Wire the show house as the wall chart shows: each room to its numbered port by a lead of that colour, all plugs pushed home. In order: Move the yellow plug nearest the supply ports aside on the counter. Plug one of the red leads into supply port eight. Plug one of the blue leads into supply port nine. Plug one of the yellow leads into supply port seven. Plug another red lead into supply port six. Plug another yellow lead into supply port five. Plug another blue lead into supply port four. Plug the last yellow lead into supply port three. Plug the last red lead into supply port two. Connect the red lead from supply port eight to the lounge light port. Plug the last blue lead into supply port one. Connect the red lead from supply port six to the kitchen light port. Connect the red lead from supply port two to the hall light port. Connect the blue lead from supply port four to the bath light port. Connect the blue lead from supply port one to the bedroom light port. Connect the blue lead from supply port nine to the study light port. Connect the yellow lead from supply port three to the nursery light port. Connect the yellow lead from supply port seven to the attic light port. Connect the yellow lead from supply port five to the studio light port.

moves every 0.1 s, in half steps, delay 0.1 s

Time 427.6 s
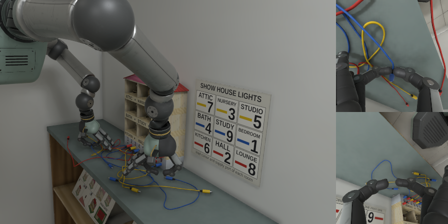C514 R499602459504597526402500517012t500484629i523602629m500514631r477603629e473495379 L418630585507596526401504512001t500512629i523409638m500492631r477410638e371523614

hold
hold
L497492498506500499500
L497484498516500499500
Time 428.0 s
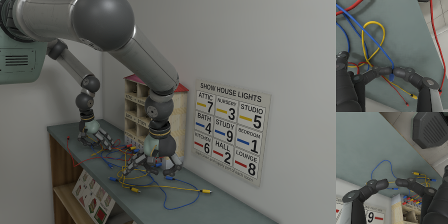C514 R499602459504597526402500517012t500484629i523602629m500514631r477603629e473495379 L418629585507596527401503512001t500512629i523409638m500492631r477410638e372523614

L504472498528504495500e563492476
L511462498534512490500e574490469
R498500499 L526462501526528487500e539486486
L535474505512540486500e491476513
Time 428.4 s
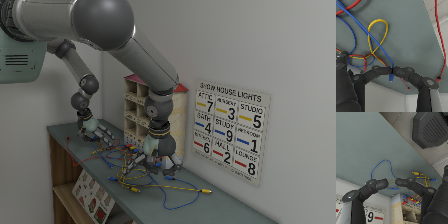C514 R499602459504597526402500517012t500484629i523602629m500514631r477603629e473495379 L422622585517588544403507524001t500512629i523409638m500492631r477410638e383521610

L536488511501546488500e456460535
L535496513493548493500
L541498512490548493500
L551500511486554492500
